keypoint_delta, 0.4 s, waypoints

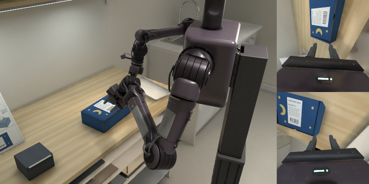R -31 698 1328, -22 96 -16, 22 21 95, 44. L -135 682 1072, -52 77 36, 63 64 -44, 41. Base. Camera 850, 1 49 87, 100 -1 0

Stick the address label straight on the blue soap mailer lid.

R501500500 L499488456512512490488488507 B500500500
